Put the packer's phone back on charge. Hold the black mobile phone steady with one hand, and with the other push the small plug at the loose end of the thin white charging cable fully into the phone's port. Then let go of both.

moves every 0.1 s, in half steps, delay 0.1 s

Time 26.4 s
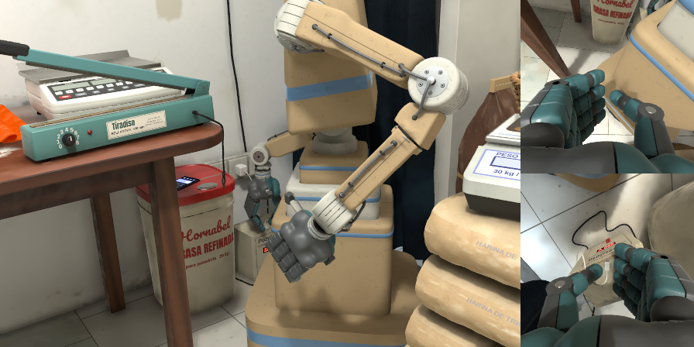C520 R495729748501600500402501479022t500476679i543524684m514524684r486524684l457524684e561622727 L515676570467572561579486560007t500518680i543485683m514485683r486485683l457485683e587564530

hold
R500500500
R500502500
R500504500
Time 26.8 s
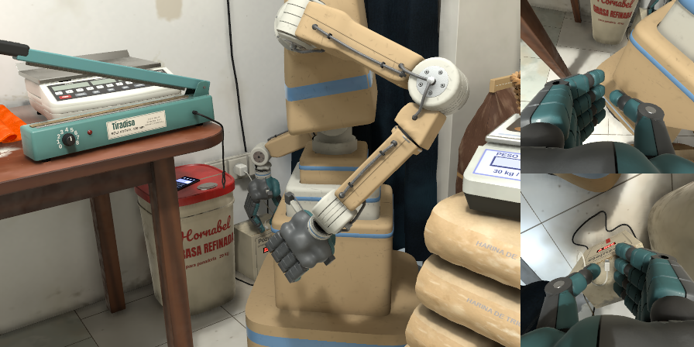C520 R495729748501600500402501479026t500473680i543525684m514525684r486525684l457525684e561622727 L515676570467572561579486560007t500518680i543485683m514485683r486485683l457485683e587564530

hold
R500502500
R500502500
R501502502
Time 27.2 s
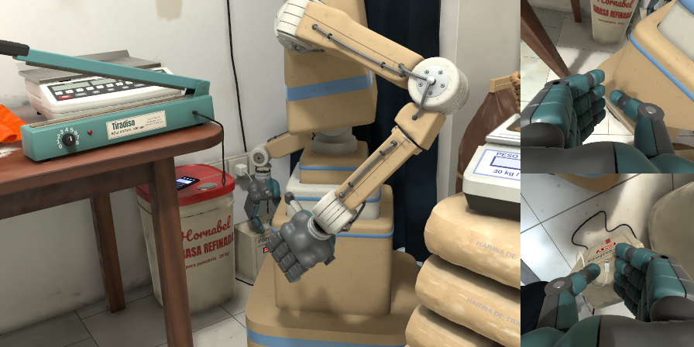C520 R494730748501600500402501479026t500473680i543525684m514525684r486525684l457525684e560622727 L515676570467572561579486560007t500518680i543485683m514485683r486485683l457485683e587564530

R501498502
hold
hold
hold
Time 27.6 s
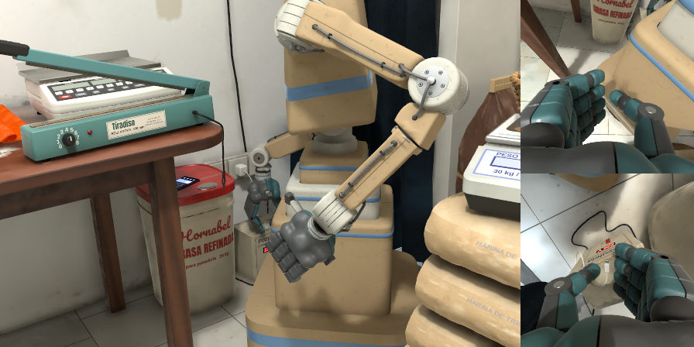C520 R494730748501600500402501479025t500473680i543524684m514524684r486524684l457524684e560622727 L515676570467572561579486560007t500518680i543485683m514485683r486485683l457485683e587564530

hold
hold
hold
Rt500505500i500495500m500495500r500495500l500495500
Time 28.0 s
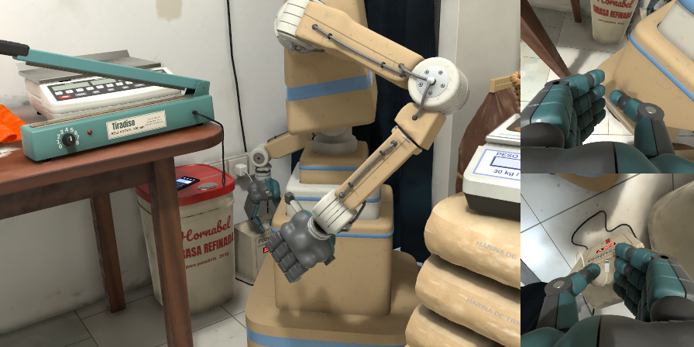C520 R494730748501600500402501479025t500473680i543524684m514524684r486524684l457524684e560622727 L515676570467572561579486560007t500518680i543485683m514485683r486485683l457485683e587564530

hold
Ri500494500m500494500r500494500l500494500
Rt500505500i500494500m500494500r500494500l500494500
Rt500505500i500495500m500495500r500495500l500495500
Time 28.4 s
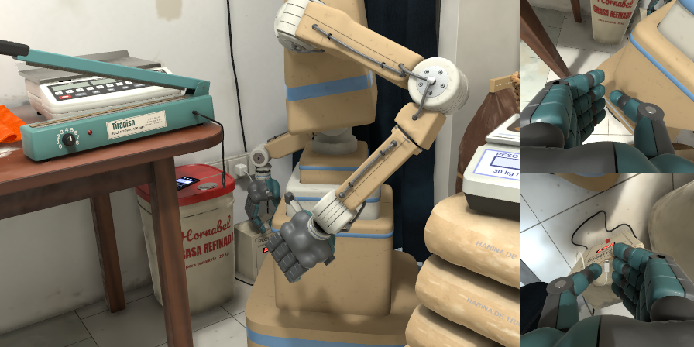C520 R494730748501600500402501479018t500477680i543520684m514520684r486520684l457520684e560622727 L515676570467572561579486560007t500518680i543485683m514485683r486485683l457485683e587564530

Ri500494500m500494500r500494500l500494500
Rt500505500i500494500m500494500r500494500l500494500
Rt500505500i500494500m500494500r500494500l500494500
Ri500494500m500494500r500494500l500494500
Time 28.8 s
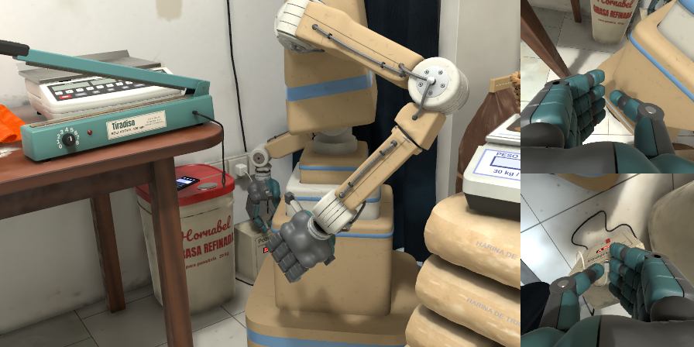C520 R494730748501600500402501479007t500481680i543514684m514514684r486514684l457514684e560622727 L515676570467572561579486560007t500518680i543485683m514485683r486485683l457485683e587564530

Rt500505500
Rt500505500
R502500499t500501499i500499499m500499499r500499499l500499499
Rt500503498i500499499m500499499r500499499l500499499
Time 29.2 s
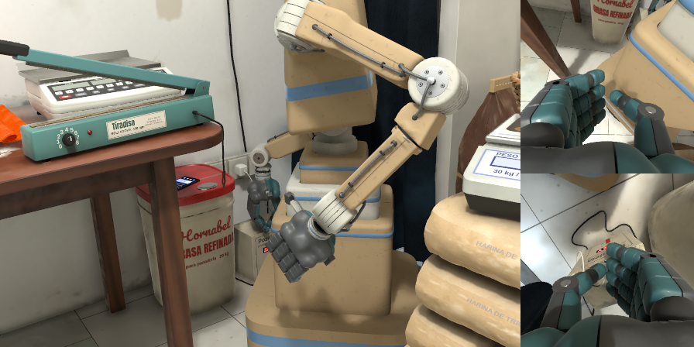C520 R494730748501600500402501479000t500485680i543508684m514508684r486508684l457508684e560622727 L515676570467572561579486560007t500518680i543485683m514485683r486485683l457485683e587564530

hold
Rt500504498i500498499m500498499r500498499l500498499
R500500500
hold
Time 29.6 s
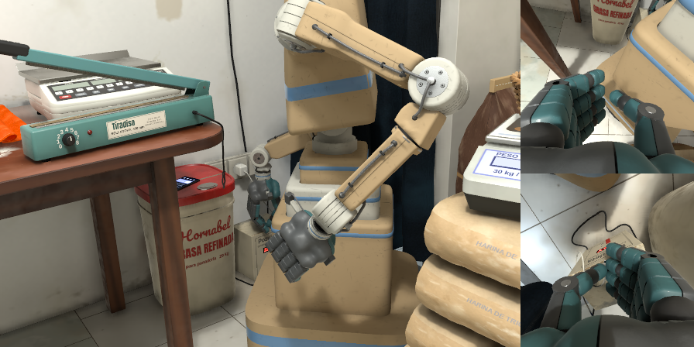C520 R495730748501600500402501479000t500486679i543508683m514508683r486508683l457508683e560622727 L515676570467572561579486560007t500518680i543485683m514485683r486485683l457485683e587564530

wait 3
R500502500
hold
hold
R500500500500504500500
R500500500501512502500
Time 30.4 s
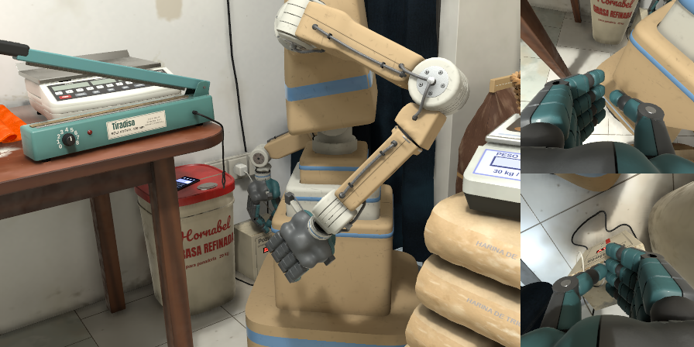C520 R494730748501600500402501480000t500486679i543508683m514508683r486508683l457508683e560622727 L515676570467572561579486560007t500518680i543485683m514485683r486485683l457485683e587564530

R499500498501518502500
R499500498498524501500
R499500498498530501500
R498502497500534500500
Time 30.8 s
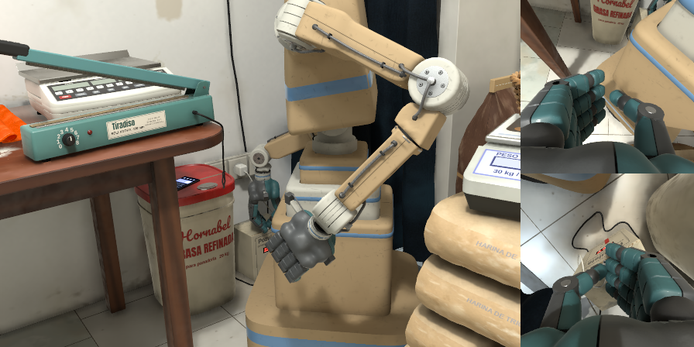C520 R494730748501600500400501494000t500487679i543507683m514507683r486507683l457507683e560622727 L515676570467572561579486560007t500518680i543485683m514485683r486485683l457485683e587564530

R498502497500536500500
R496500495500536503500
R496500495500534503500
R496500495498534501500t500504499i500498500m500498500r500498500l500498500
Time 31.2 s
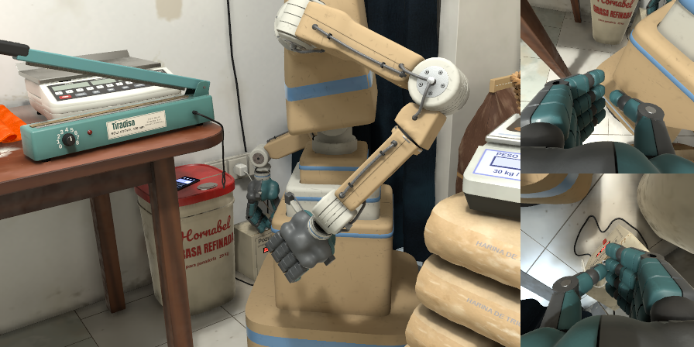C520 R494730748500600500402500520000t500487679i543507683m514507683r486507683l457507683e560622727 L515676570467572561579486560007t500518680i543485683m514485683r486485683l457485683e587564530

R496500498500536500500
R496502498501536502500
R498502497500536503500
R496500495498536501500
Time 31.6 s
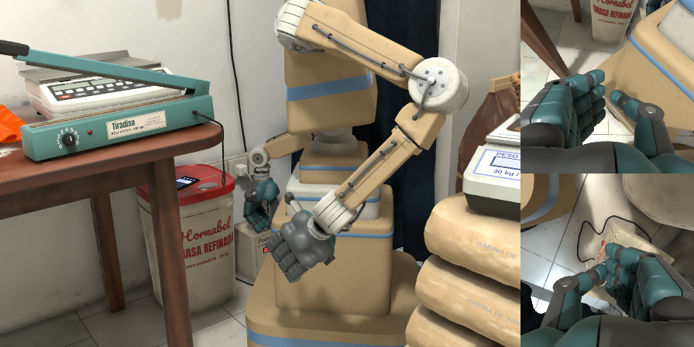C520 R493730748500600500411500545000t500488679i543506683m514506683r486506683l457506683e560623726 L515676570467572561579486560007t500518680i543485683m514485683r486485683l457485683e587564530

R495500496498536501500
R496500498501534502500
R496500498501534502500
R495500496498536501500
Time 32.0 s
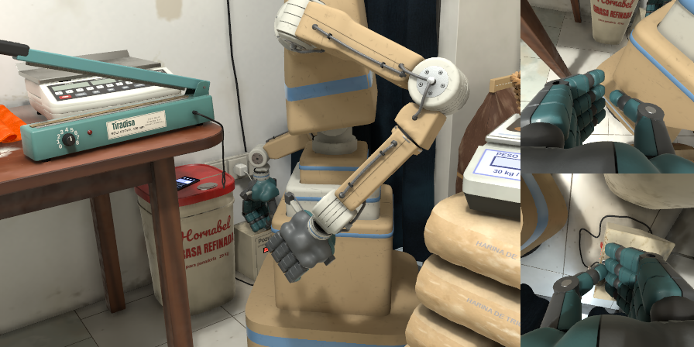C520 R493730747500600500425500566000t500488679i543506683m514506683r486506683l457506683e560623726 L515676570467572561579486560007t500518680i543485683m514485683r486485683l457485683e587564530

R496500498498534501500
R496500498500532503500
R496500498501528502500
R496500498500522500500
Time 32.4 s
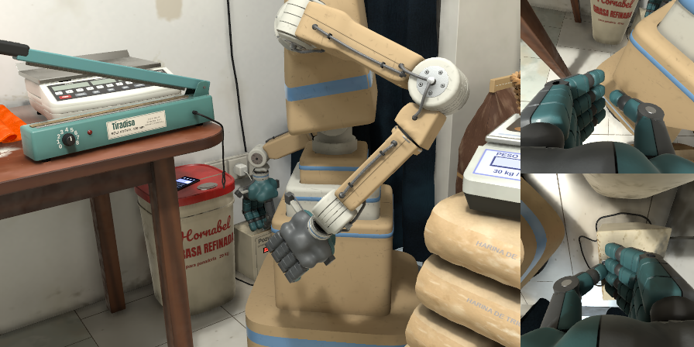C520 R492730747500600500443500582000t500488679i543506683m514506683r486506683l457506683e559623726 L515676570467572561579486560007t500518680i543485683m514485683r486485683l457485683e587564530

R496500498498516501500
R497498500500512503500
R499498498501508502500
R499500498500504500500
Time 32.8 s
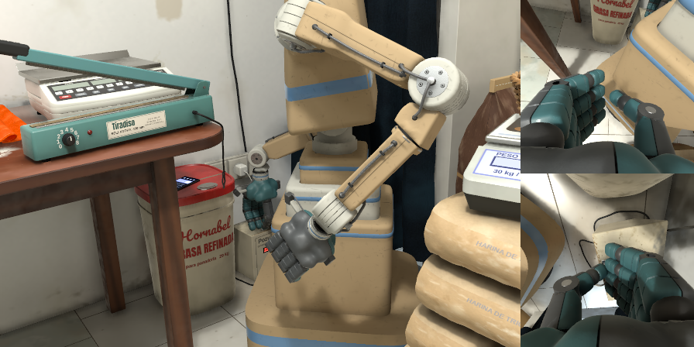C520 R492730747500600500453500588000t500488679i543506683m514506683r486506683l457506683e559623726 L515676570467572561579486560007t500518680i543485683m514485683r486485683l457485683e587564530

hold
hold
hold
R498500501500494500500
R500500503500486500500
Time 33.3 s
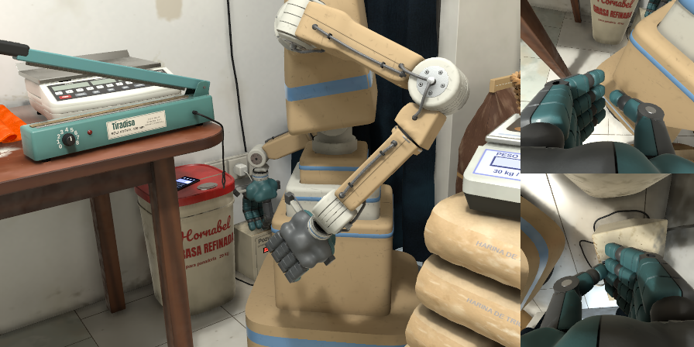C520 R492730746500600500453500588000t500488679i543506683m514506683r486506683l457506683e559623726 L515676570467572561579486560007t500518680i543485683m514485683r486485683l457485683e587564530

R500498503498478501500
R499500506500472503500
R499500506501468502500
R500500507500466500500
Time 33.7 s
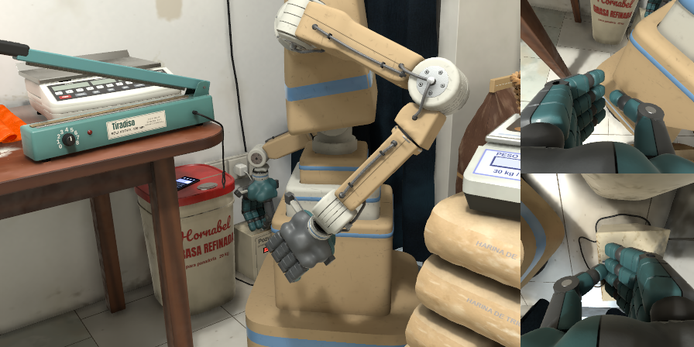C520 R492730747499600500439500579000t500488679i543506683m514506683r486506683l457506683e559623726 L515676570467572561579486560007t500518680i543485683m514485683r486485683l457485683e587564530

R500500507500464500500
R499500508500464500500
R499500506500464500500
R499500506500464500500
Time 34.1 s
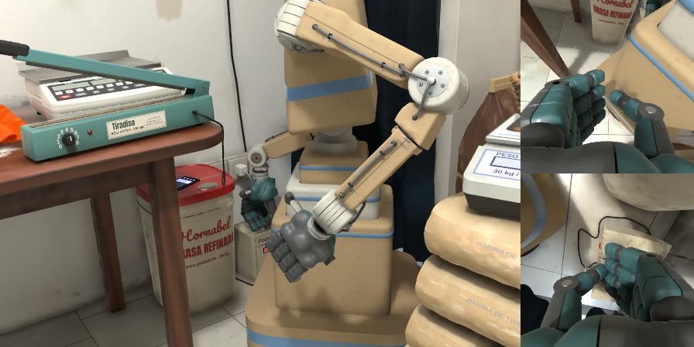C520 R492730748500600499420500560000t500488679i543506683m514506683r486506683l457506683e559623727 L515676570467572561579486560007t500518680i543485683m514485683r486485683l457485683e587564530

R500500507500464500500
R500500507501464502500
R504500509501464502500
R510500510500462500500
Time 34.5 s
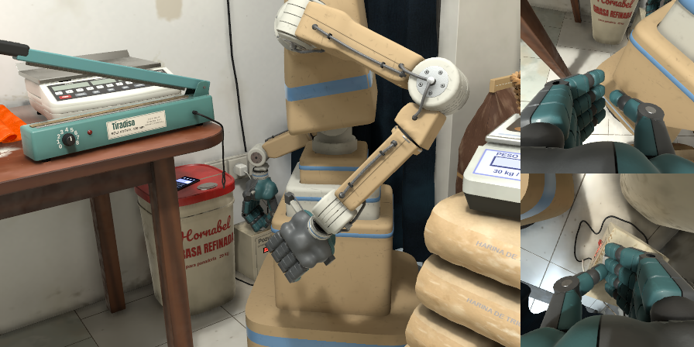C520 R492730749499600500407499537000t500488679i543506683m514506683r486506683l457506683e558622728 L515676570467572561579486560007t500518680i543485683m514485683r486485683l457485683e587564530

R516500511502462499500
R518500511502464499500
R517500512500464500500
R517500512500464500500
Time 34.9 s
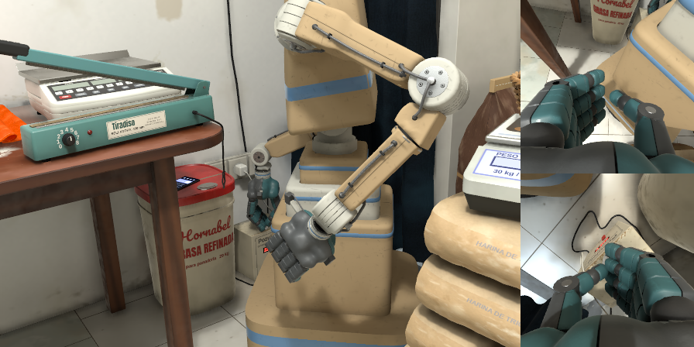C520 R494730751499600500400499509000t500488679i543506683m514506683r486506683l457506683e560622729 L515676570467572561579486560007t500518680i543485683m514485683r486485683l457485683e587564530

R516500511500468500500
R516500511500470500500
R514500509502474499500
R512500509502478499500
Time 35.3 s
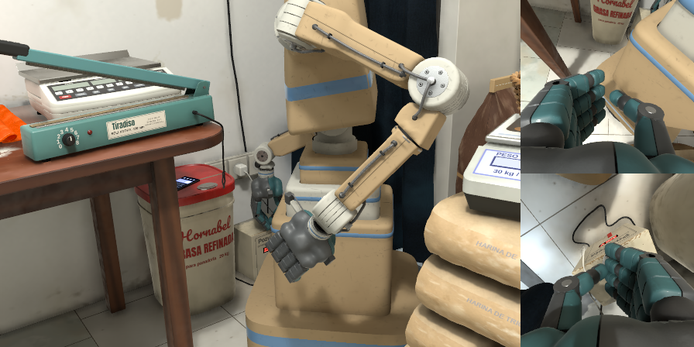C520 R497730754499600500401499486000t500488679i543506683m514506683r486506683l457506683e562621731 L515676570467572561579486560007t500518680i543485683m514485683r486485683l457485683e587564530

R509500506502484499500
R506500505500490500500
R505500504500494500500
hold
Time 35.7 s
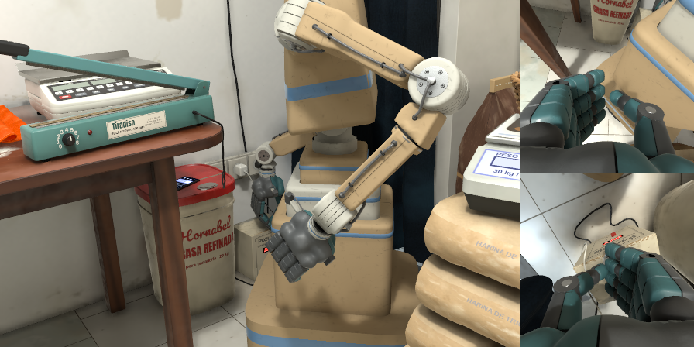C520 R498730755499600500403499475000t500488679i543506683m514506683r486506683l457506683e563620731 L515676570467572561579486560007t500518680i543485683m514485683r486485683l457485683e587564530

hold
hold
hold
Rt500498500i500504500m500504500r500504500l500504500
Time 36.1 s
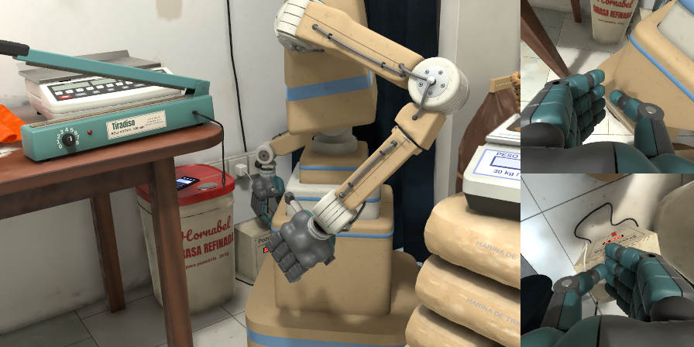C520 R498730755499600500403499474000t500488679i543506683m514506683r486506683l457506683e563620732 L515676570467572561579486560007t500518680i543485683m514485683r486485683l457485683e587564530

R503498500t500490501i500513500m500511500r500511500l500513500
Rt500485501i500517500m500510499r500510499l500517500
Rt500486502i500515501m500512500r500515501l500515501
Rm500510500
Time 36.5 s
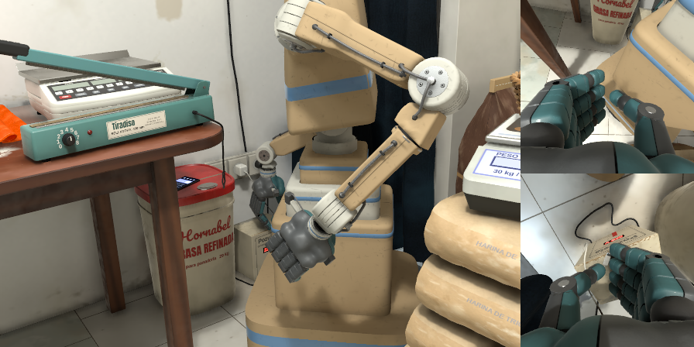C520 R498730755499600500403499475011t500480679i543517683m514517683r486517683l457517683e564620732 L515676570467572561579486560007t500518680i543485683m514485683r486485683l457485683e587564530

hold
Ri500503500m500503500r500503500l500503500
Rt500498500
hold
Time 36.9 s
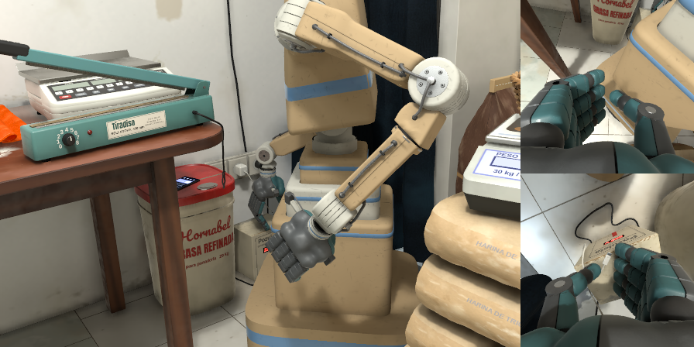C520 R498730755499600500403499475025t500474680i543524684m514524684r486524684l457524684e563620731 L515676570467572561579486560007t500518680i543485683m514485683r486485683l457485683e587564530

hold
hold
R502500503t500498500i500501500m500501500r500501500l500501500
R504502505t500497500i500502500m500502500r500502500l500502500
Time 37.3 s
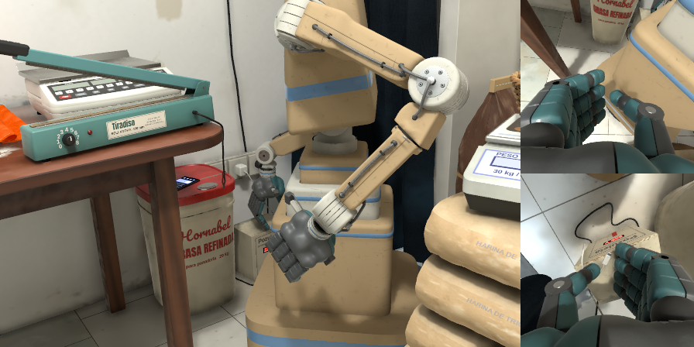C520 R498730755499600500403499475026t500473680i543525683m514525683r486525683l457525683e563620731 L515676570467572561579486560007t500518680i543485683m514485683r486485683l457485683e587564530

R504502509t500495500i500503500m500503500r500503500l500503500
R506500511
R507500512t500492500i500505500m500505500r500505500l500505500
R508500511m500502500r500502500l500502500
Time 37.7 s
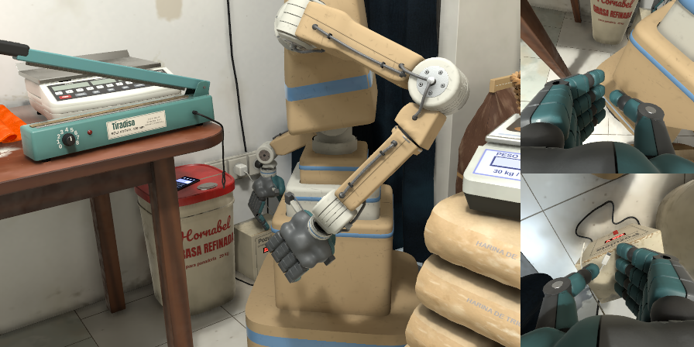C520 R499730757499600500403499475031t500471680i543527684m514527684r486527684l457527684e563620733 L515676570467572561579486560007t500518680i543485683m514485683r486485683l457485683e587564530

R507500512t500490500i500507500m500505500r500505500l500505500
R507500512i500505500m500502500r500502500l500502500
R507500512t500489501i500509500m500505500r500505500l500505500
R507500512
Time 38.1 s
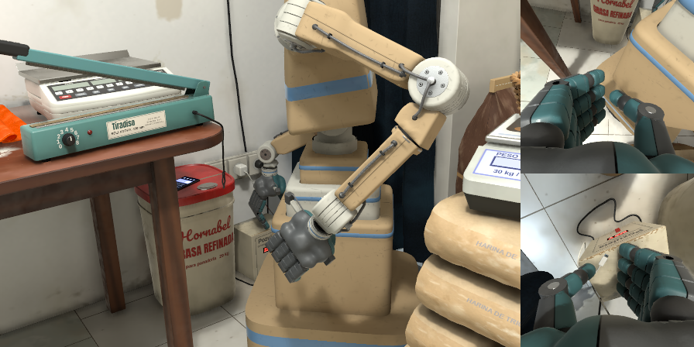C520 R500730759499600500403499475043t500463680i543532684m514532684r486532684l457532684e564619734 L515676570467572561579486560007t500518680i543485683m514485683r486485683l457485683e587564530

R506500511t500491500i500510499m500504500r500504500l500504500
R506500508t500493500i500506500
R504500505t500495500i500502500m500501500r500501500l500501500
Rt500498500m500499500r500499500l500499500
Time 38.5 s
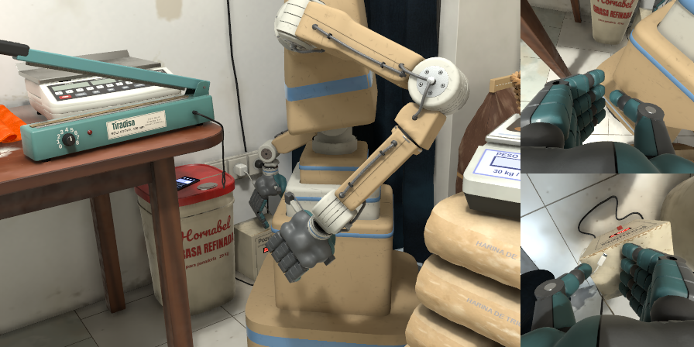C520 R501730761499600500403499475056t500456680i543537684m514537684r486537684l457537684e564619735 L515676570467572561579486560007t500518680i543485683m514485683r486485683l457485683e587564530

Rt500507499i500497499m500497499r500497499l500497499
Rt500516498i500494499m500494499r500494499l500494499
Rt500523495i500491498m500491498r500491498l500491498
Rt500519496i500493499m500493499r500493499l500493499
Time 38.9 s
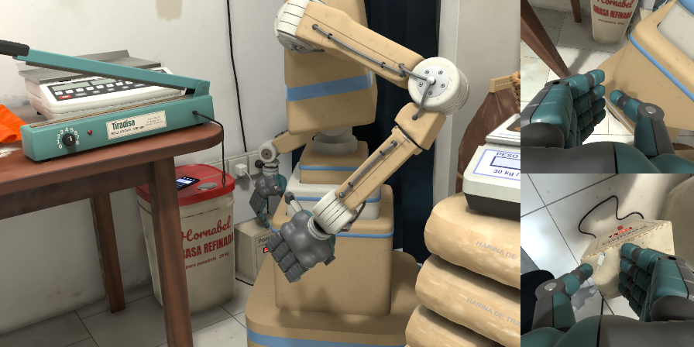C520 R501731761499600500403499475046t500461679i543534683m514534683r486534683l457534683e564619736 L515676570467572561579486560007t500518680i543485683m514485683r486485683l457485683e587564530

Ri500496499m500496499r500496499l500496499
R500492500t500503499i500501500m500501500r500501500l500501500
R500486500t500495502i500503501m500503501r500503501l500503501
R504484499500504500500t500488504i500505502m500505502r500505502l500505502
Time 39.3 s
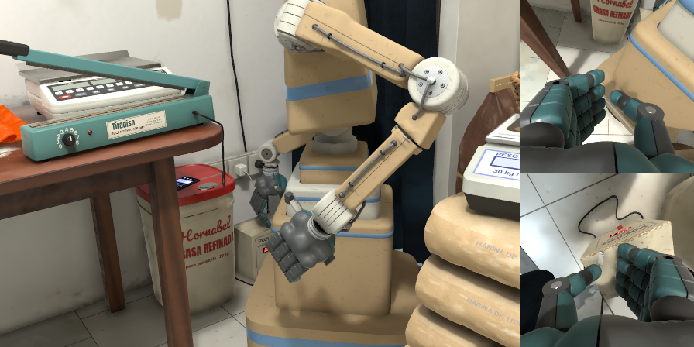C520 R501730761499600500403499475028t500475676i543529682m514529682r486529682l457529682e564619735 L515676570467572561579486560007t500518680i543485683m514485683r486485683l457485683e587564530

R508486497499512498500t500491504i500501502m500501502r500501502l500501502
R508492494499520498500i500500501m500500501r500500501l500500501
R510496493500526500500t500499501i500498500m500498500r500498500l500498500
R513498490500528500500t500501500
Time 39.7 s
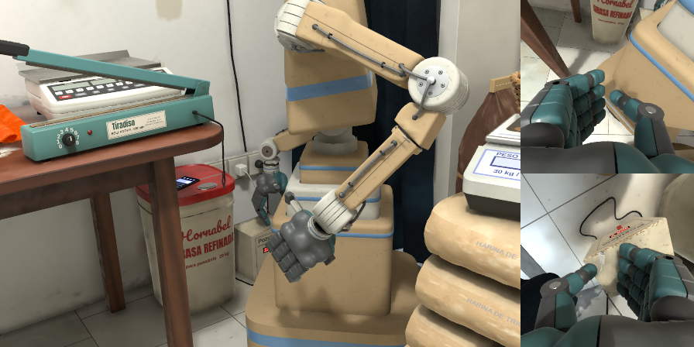C520 R502728760500600500401500485039t500467680i543531684m514531684r486531684l457531684e566618736 L515676570467572561579486560007t500518680i543485683m514485683r486485683l457485683e587564530

R513498490502528499500t500509498i500496499m500496499r500496499l500496499
R511500492502526499500t500504500i500495500m500495500r500495500l500495500
R510502493500522500500t500504500i500495500m500495500r500495500l500495500
R506504495500512500500t500502501i500496500m500496500r500496500l500496500
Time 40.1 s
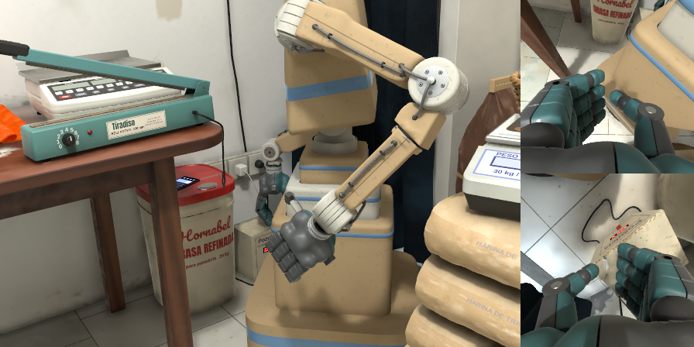C520 R505728758501600500400501506031t500471679i543528683m514528683r486528683l457528683e568618734 L515676570467572561579486560007t500518680i543485683m514485683r486485683l457485683e587564530

R503508498500504500500t500510498i500496499m500496499r500496499l500496499
R500508500t500500501i500499500m500499500r500499500l500499500
R500504500t500505499i500497500m500497500r500497500l500497500
R500500500t500497501i500500501m500500501r500500501l500500501
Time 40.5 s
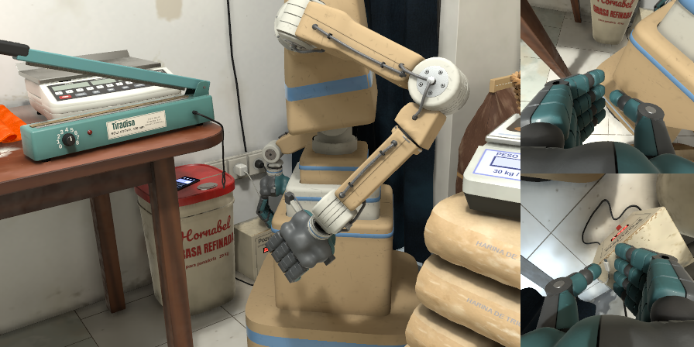C520 R505730758501600500400501509024t500475679i543524683m514524683r486524683l457524683e568619733 L515676570467572561579486560007t500518680i543485683m514485683r486485683l457485683e587564530

hold
Rm500501500r500501500l500501500
Ri500501500
R500500500
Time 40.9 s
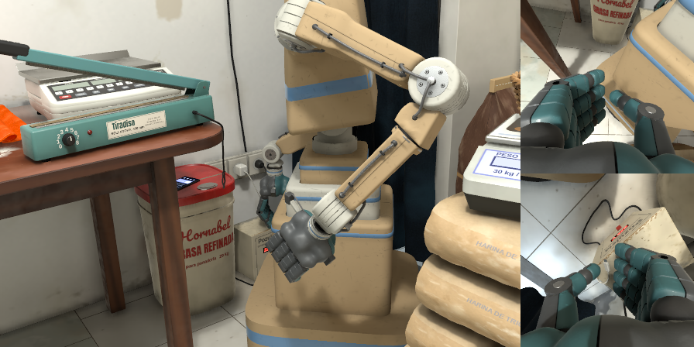C520 R505730758501600500400501509025t500473680i543524684m514524684r486524684l457524684e568619733 L515676570467572561579486560007t500518680i543485683m514485683r486485683l457485683e587564530

Ri500501500
Rt500502500i500498500m500498500r500498500l500498500
R502500499500492500500t500504500i500496500m500496500r500496500l500496500
R502500496500486500500
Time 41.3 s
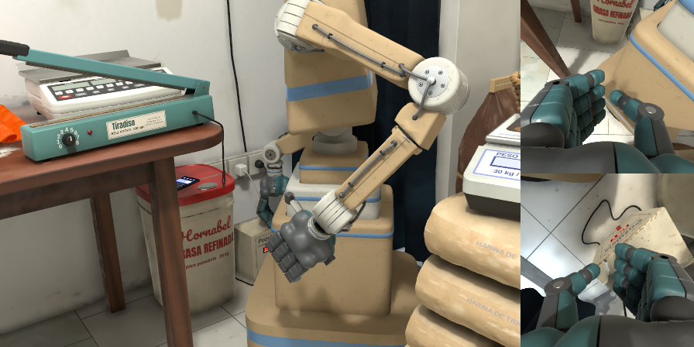C520 R505730758501600500400501508025t500473680i543523683m514523683r486523683l457523683e568619733 L515676570467572561579486560007t500518680i543485683m514485683r486485683l457485683e587564530

R504500495500484500500t500504500i500496500m500496500r500496500l500496500
R502500496500486500500t500504500i500496500m500496500r500496500l500496500
R502500499500492500500t500504500i500496500m500496500r500496500l500496500
Rt500504500i500496500m500496500r500496500l500496500
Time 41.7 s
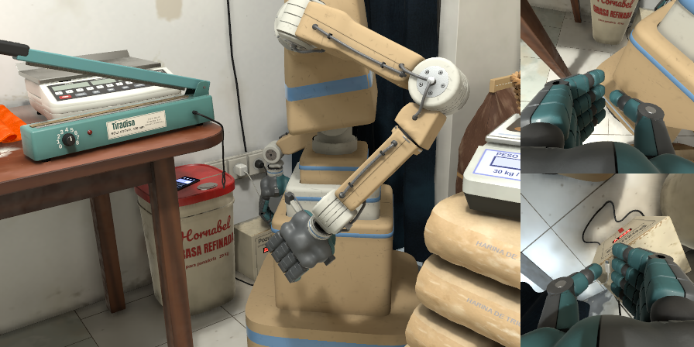C520 R506730757501600500400501498016t500477680i543519683m514519683r486519683l457519683e568619733 L515676570467572561579486560007t500518680i543485683m514485683r486485683l457485683e587564530

Rt500504500i500496500m500496500r500496500l500496500
Rt500504500i500496500m500496500r500496500l500496500
Rt500504500i500496500m500496500r500496500l500496500
Rt500504500i500496500m500496500r500496500l500496500
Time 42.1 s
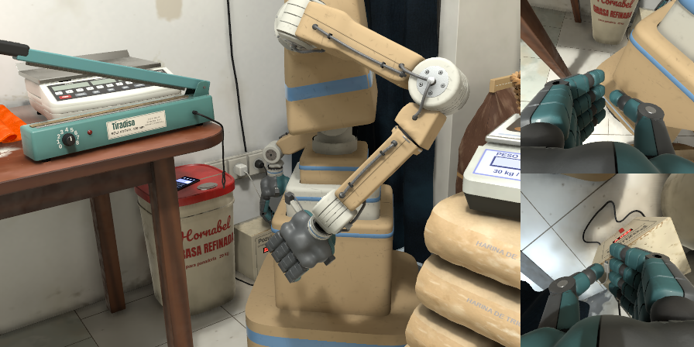C520 R506730757501600500400501497008t500480680i543514683m514514683r486514683l457514683e568619733 L515676570467572561579486560007t500518680i543485683m514485683r486485683l457485683e587564530

Rt500504500i500496500m500496500r500496500l500496500
Rt500504500i500496500m500496500r500496500l500496500
Rt500504500i500496500m500496500r500496500l500496500
Rt500499500i500501500m500501500r500501500l500501500
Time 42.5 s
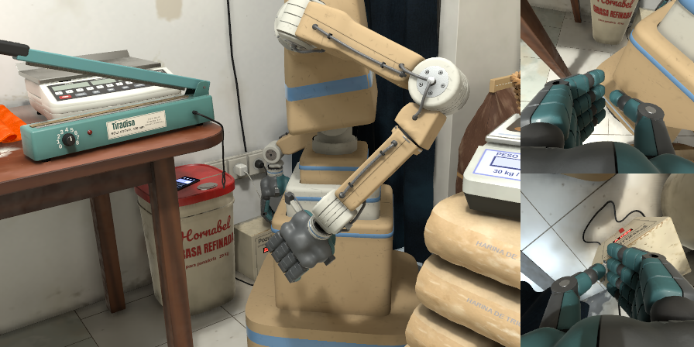C520 R506730757501600500400501497001t500483680i543510683m514510683r486510683l457510683e568619733 L515676570467572561579486560007t500518680i543485683m514485683r486485683l457485683e587564530

Rt500502499i500500499m500501500r500501500l500500499
R500500500t500503498m500500499r500500499
hold
Rt500503499i500499500l500499500
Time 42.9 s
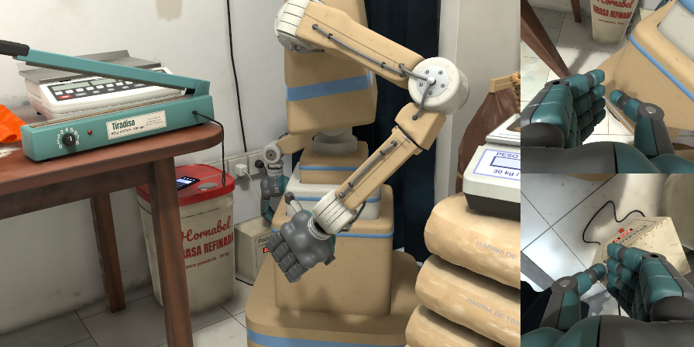C520 R506730757501600500400501497000t500484680i543510683m514510683r486510683l457510683e568619733 L515676570467572561579486560007t500518680i543485683m514485683r486485683l457485683e587564530

Rm500499500r500499500
R499498498i500499500l500499500
R495500496500504500500
R488500494500510500500m500499500r500499500
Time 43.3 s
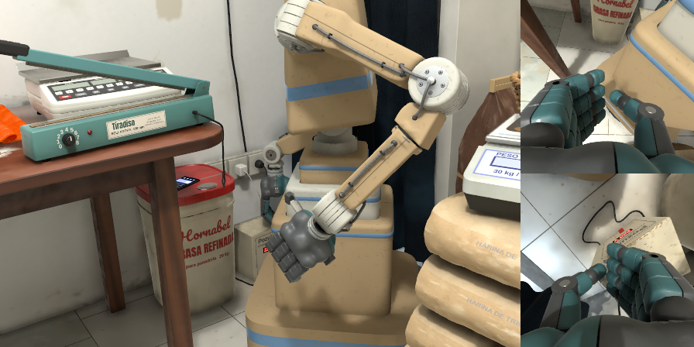C520 R506730757501600500400501498000t500485679i543510683m514510683r486510683l457510683e568619733 L515676570467572561579486560007t500518680i543485683m514485683r486485683l457485683e587564530

R483500490500514500500
R482500489500518500500
R480500487500520500500
R478500484501518502500
